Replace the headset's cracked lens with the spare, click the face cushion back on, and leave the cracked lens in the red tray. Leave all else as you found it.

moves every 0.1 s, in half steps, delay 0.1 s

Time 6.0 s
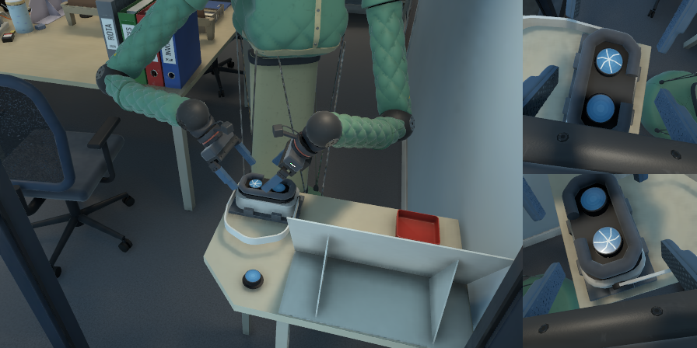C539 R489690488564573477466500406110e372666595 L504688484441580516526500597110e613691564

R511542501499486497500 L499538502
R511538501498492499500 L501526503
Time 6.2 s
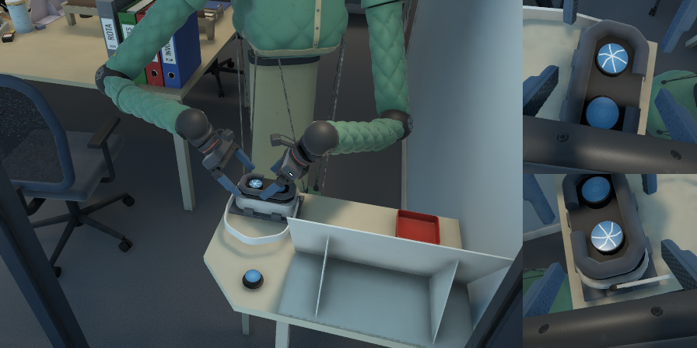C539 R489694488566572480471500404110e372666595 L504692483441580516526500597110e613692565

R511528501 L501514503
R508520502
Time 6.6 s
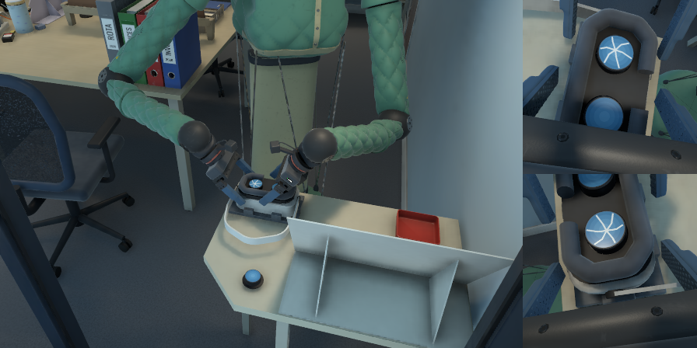C539 R491701488567572482475500403110e375668595 L504696484441579516526500597110e613693567

hold
R499496502500500500460 L503498504498500499460
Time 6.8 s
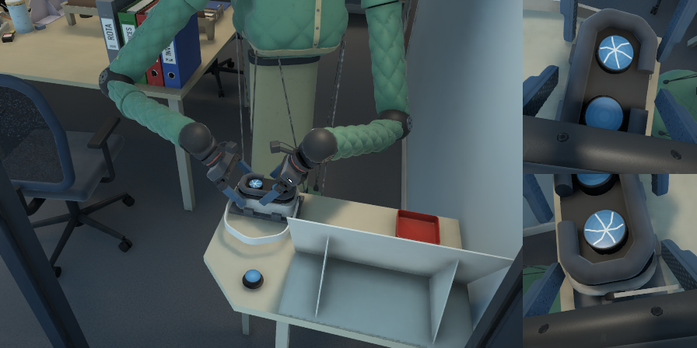C539 R491702488567572482475500403110e375668594 L504696484441580516526500597110e613693567

R501496503500500500460 L503498504498500499460
R501498503500500500460 L502496501500500500460
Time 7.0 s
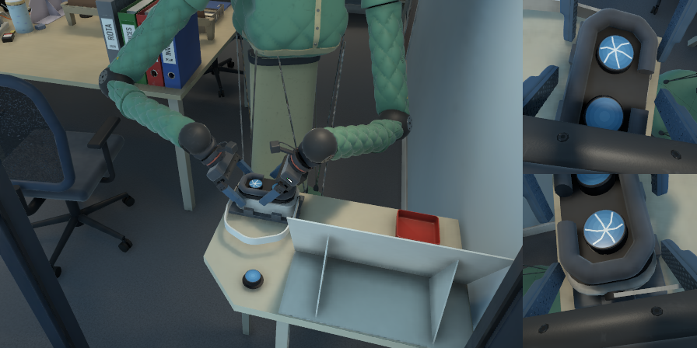C539 R491701487567572482475500403110e374668594 L504696484442580515526500597110e613693567

R501498503500500500460 L502496501500500500460
R501498503500500500490 L502496501500500500460
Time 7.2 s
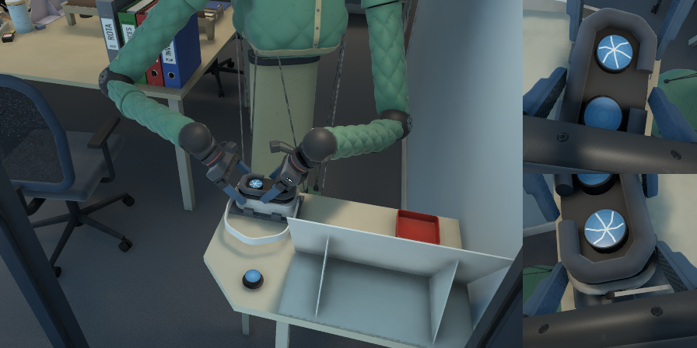C539 R491701488567572483475500403096e374668594 L504696484442580515526500597083e613693567

R501498503500500500490 L501498503500500500490
R501498503500500500490 L501498503500500500490
L501496503500500500490
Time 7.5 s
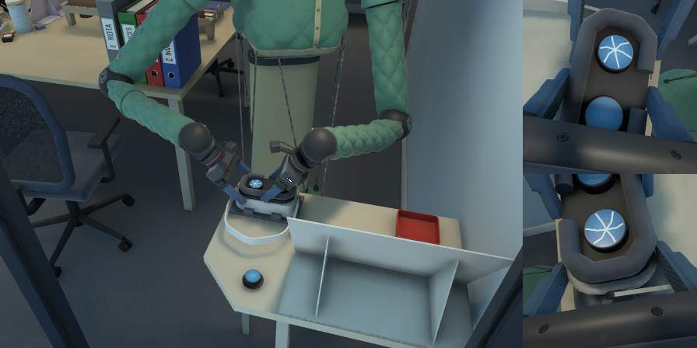C539 R491701488567572483475500403096e374668594 L504696484442580515526500597083e613693567

hold
hold
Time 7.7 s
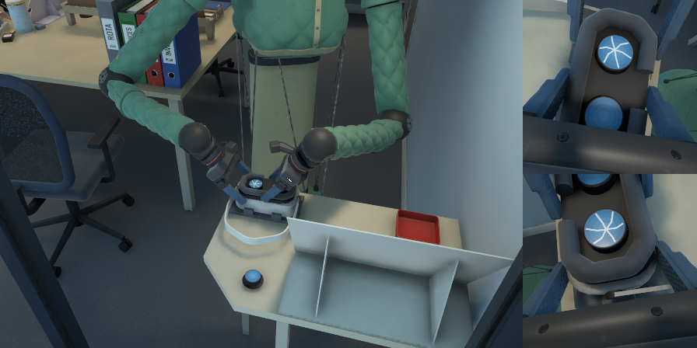C539 R491701488568572483475500403096e374668595 L504696484442580515526500597083e613693567

hold
hold
hold
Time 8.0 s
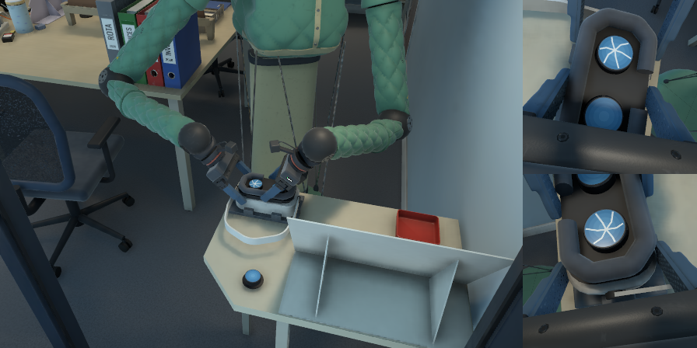C539 R491701488568572483475500403096e374668595 L504696484442580515526500597083e613693567

R502500501 L502492501
R502502501 L502484501
R502504501 L501476503
